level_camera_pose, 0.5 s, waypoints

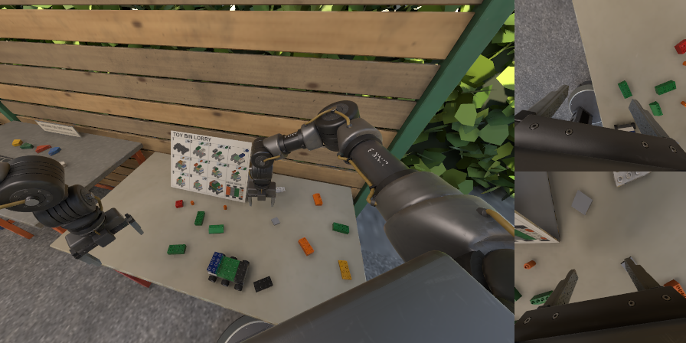R 19 633 451, 0 100 0, 100 0 -4, 85. L -419 523 219, 0 100 0, 63 0 78, 110. Base. Camera 714, 0 70 72, 100 0 0
R505658363500600500600500496085 L395631305500600500563500578110 B500500500

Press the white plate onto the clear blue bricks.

R529666398500600501600500509085
